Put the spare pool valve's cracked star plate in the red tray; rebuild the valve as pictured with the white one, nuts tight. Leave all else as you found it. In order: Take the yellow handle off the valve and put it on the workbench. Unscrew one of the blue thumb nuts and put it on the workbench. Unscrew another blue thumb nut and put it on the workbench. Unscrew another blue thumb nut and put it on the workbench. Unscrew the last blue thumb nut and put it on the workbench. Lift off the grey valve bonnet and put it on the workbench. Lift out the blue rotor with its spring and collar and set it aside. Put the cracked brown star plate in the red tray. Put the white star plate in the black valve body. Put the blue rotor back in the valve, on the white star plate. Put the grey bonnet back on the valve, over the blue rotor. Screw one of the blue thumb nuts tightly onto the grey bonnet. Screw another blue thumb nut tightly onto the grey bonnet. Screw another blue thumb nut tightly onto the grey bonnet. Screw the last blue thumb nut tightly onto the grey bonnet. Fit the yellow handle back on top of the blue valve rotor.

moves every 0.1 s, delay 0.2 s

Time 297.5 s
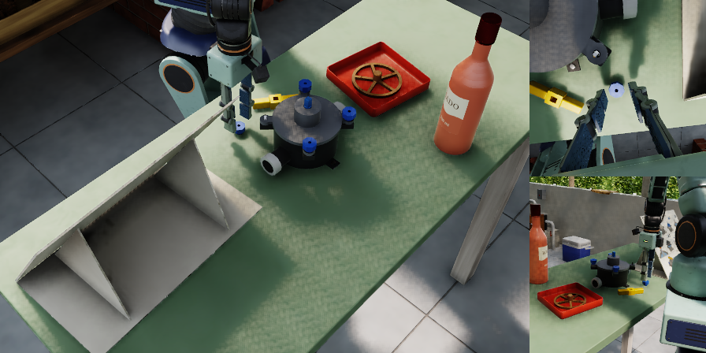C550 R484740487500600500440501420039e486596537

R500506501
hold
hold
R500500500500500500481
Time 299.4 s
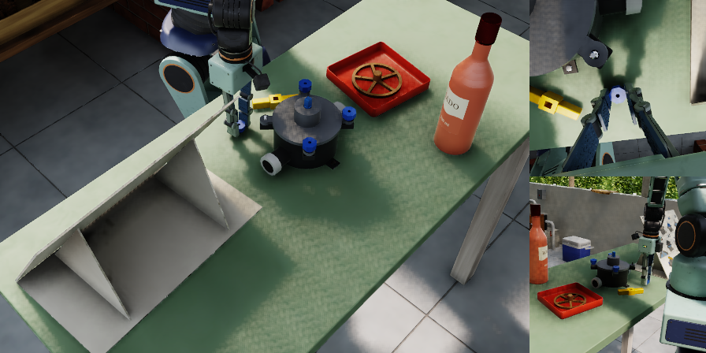C550 R484743488500600500440500420025e486599533

R501477499500462501500
R502474499500457500500
R503474498500455500500
R505475496501455500500
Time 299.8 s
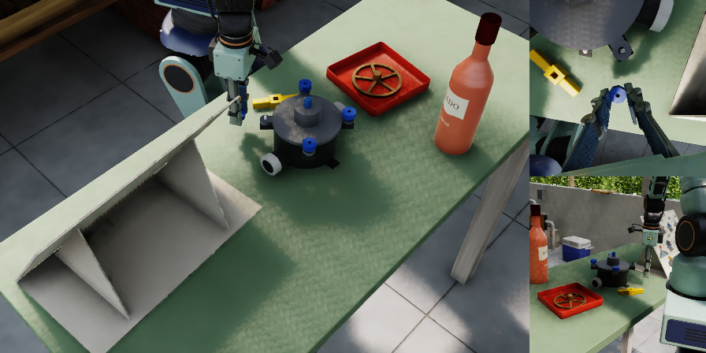C550 R484733488500600500480500402025e483594540

R507476494501455500500
R509476493500454500500
R511478492500454500500
R513479491500455500500
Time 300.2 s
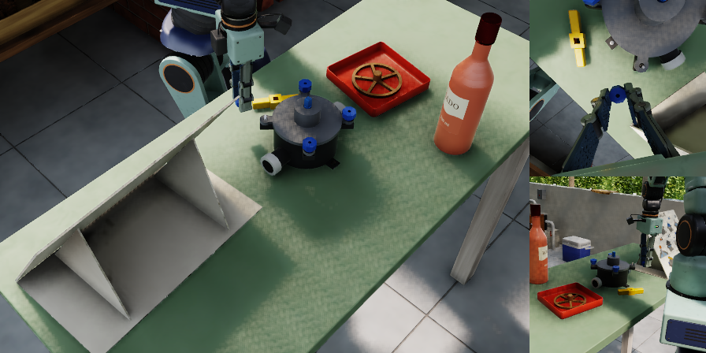C550 R486723486500600500547500412025e479591546

R515481489500454500500
R516483489500455501500
R517489489500458501500
R515495489500464500500
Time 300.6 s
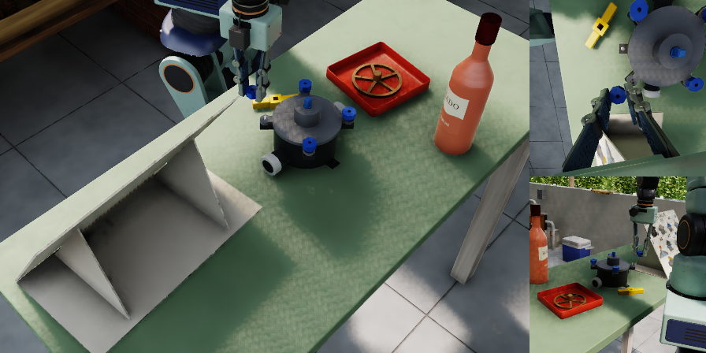C550 R492714482500600500592500461025e477590549

R509502493500477499500
R503507498500489499500
hold
R500502500
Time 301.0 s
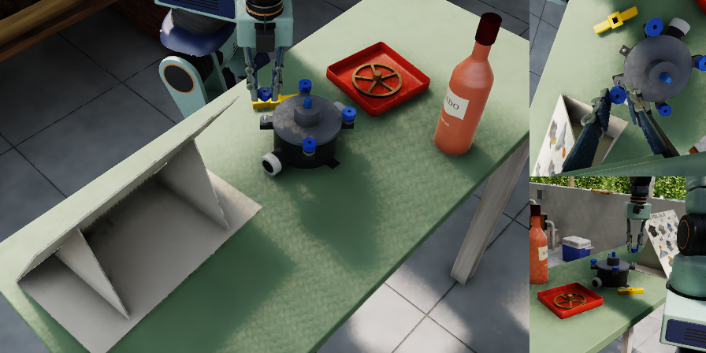C550 R497712478500600500600500504025e477591546

hold
hold
R501504499
R501509499
R500513499500500501500
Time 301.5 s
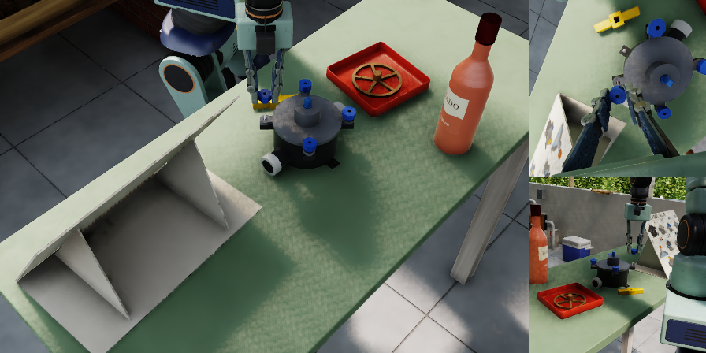C550 R497713478501600500600499506025e477591546

R500515500
R501514500
R500512501
R499508500
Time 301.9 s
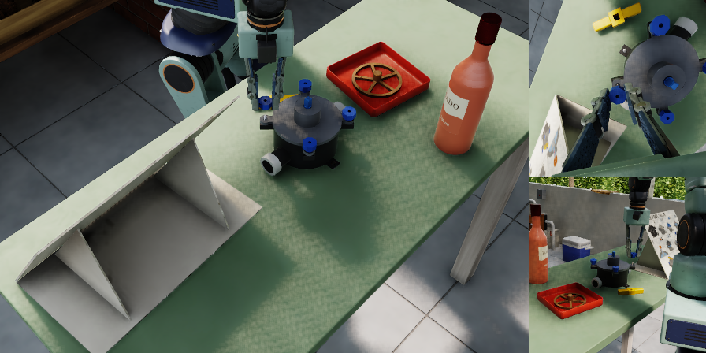C550 R498718478500600500600500506025e477593542

R499506500
R500505500
R500505500
R500505500
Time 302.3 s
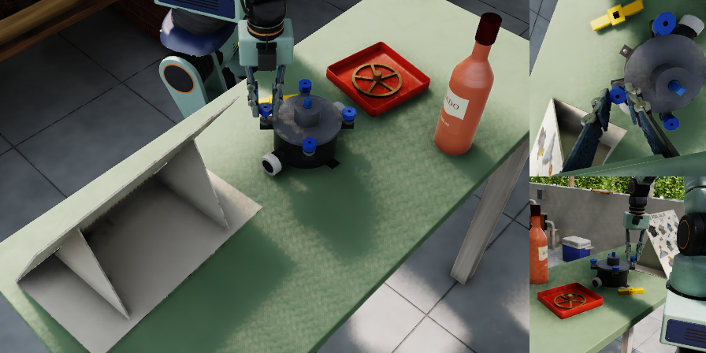C550 R497722478500600500600500506025e477594540

R500504500
R500503500
R500503500
hold
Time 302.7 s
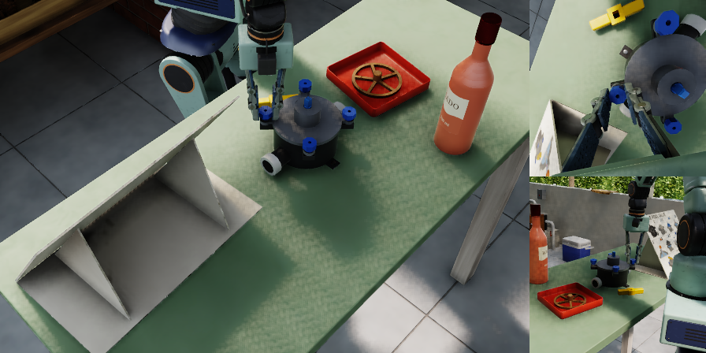C550 R497725478500600500600500506025e477595539

hold
R500502500500522500500
R501501500500544500500
R501500500499553500500
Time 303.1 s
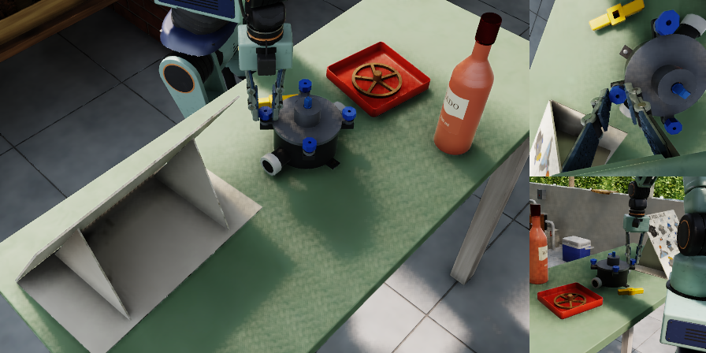C550 R497725478500600500600500503025e477595538

R501500499499553500500
R501500499500553500500
R500500499499553500500
R500500499499553500500
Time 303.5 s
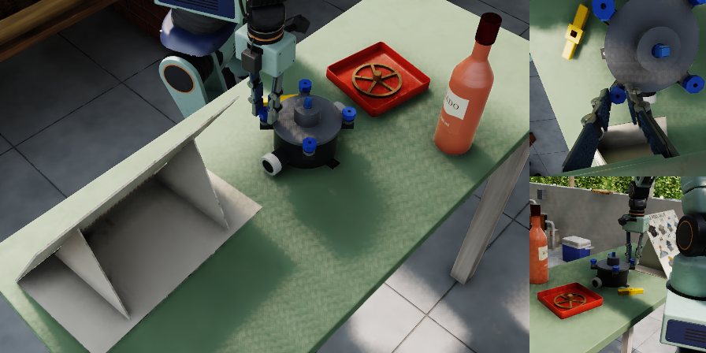C550 R498725478500600500573500432025e482594539

R500500499499553500500
R500500498499554500500
R500500498499553500500
R500500498499552500500
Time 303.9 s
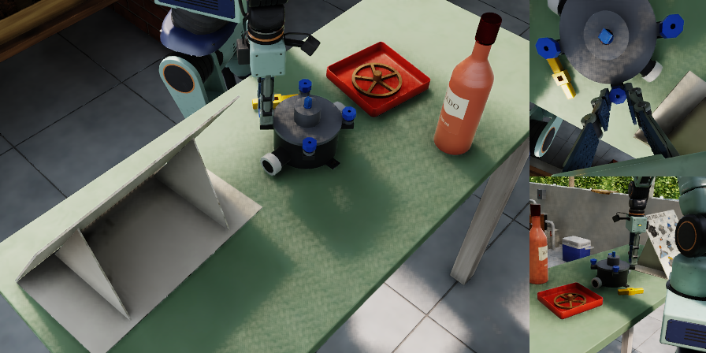C550 R498725478500600501502501400025e487595540

R499500498499552500500
R499500498499554500500
R499500498498553500500
R499500498498553500500
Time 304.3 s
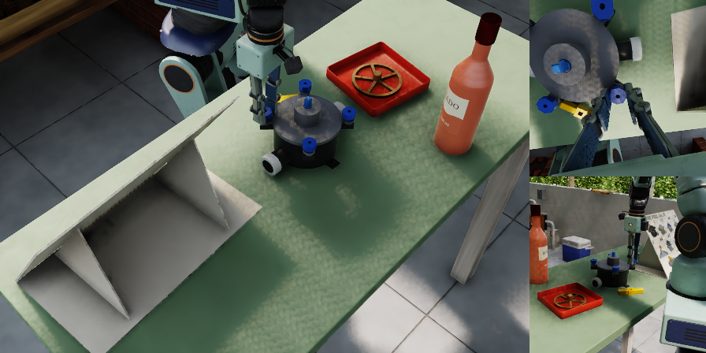C550 R498725478500600501431501428025e492595541

R498500498498553500500
R498500498498553501500
R498500499498554501500
R498500499498554501500
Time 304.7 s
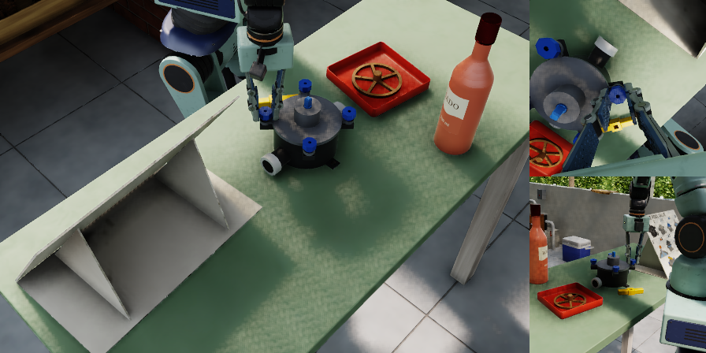C550 R498725478501600501400501498025e497596542

R497500499499553501500
R497500499499553501500
R497500499499553501500
R497500500499553501500
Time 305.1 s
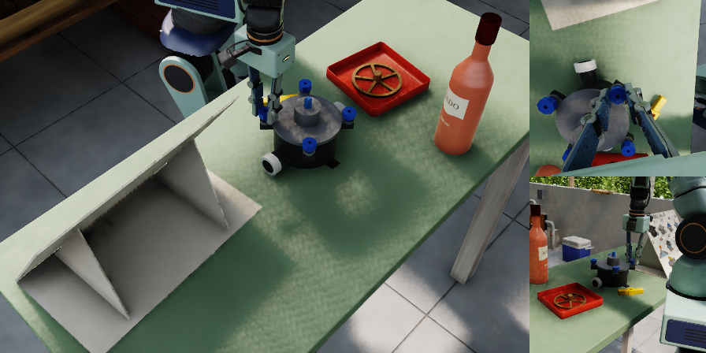C550 R498725478501600501429500570025e503597543

R497500500499554501500
R497500500499553501500e523509505
R497500500499553501500
R497499500499552502500
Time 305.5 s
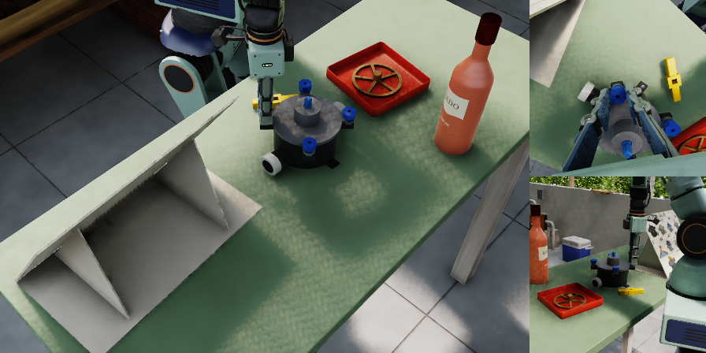C550 R498725478501600501501499600025e510600544

R497499500499549501511
R498499500499527501500
R499499500500502502500
R500500500500474502500
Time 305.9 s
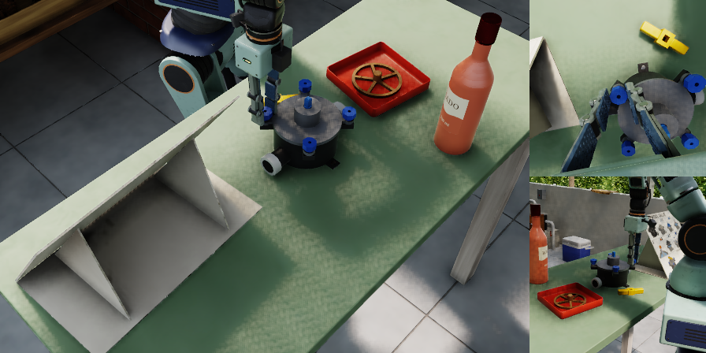C550 R497725478501600500567499575033e519604545

R500501500500454501500
R500500500501445500500
R500500500501444500500
R500500499500445500500
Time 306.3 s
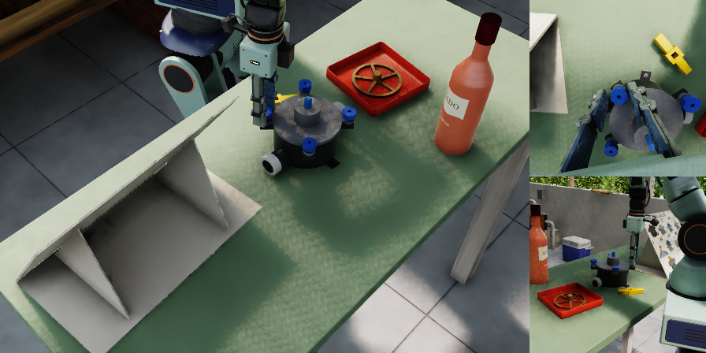C550 R497725478500600500527500596036e516602546

R500500500501445500500
R500500500501444501500
R500500500500444501500
R501500501500444500500
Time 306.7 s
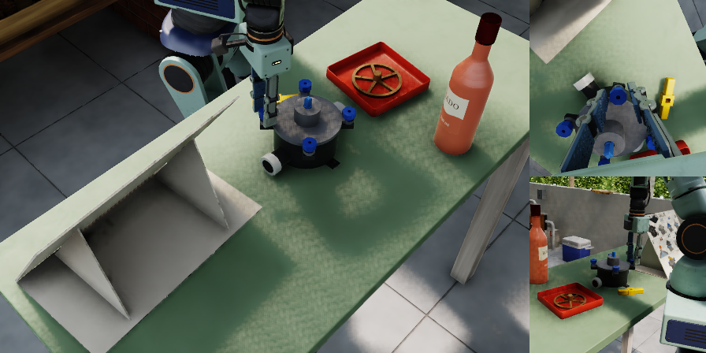C550 R497725478500600500447500585036e507599544

R500500500501444500500
R500500499501444500500
R500500500501445500500
R500500501500445500500
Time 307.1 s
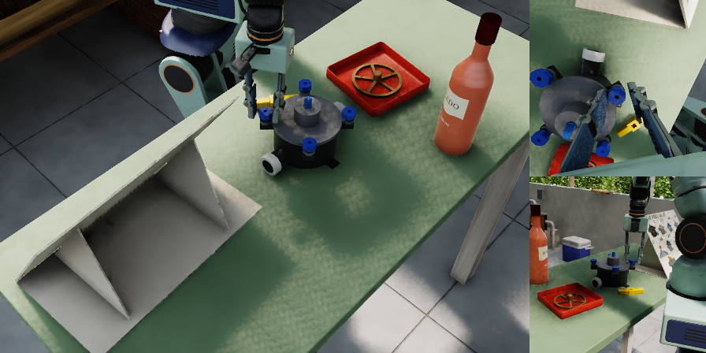C550 R497725478500600500401500516036e500596543

R500500500500445500500
R500500500500444501500
R500500500501443501500
R501500500501444501500
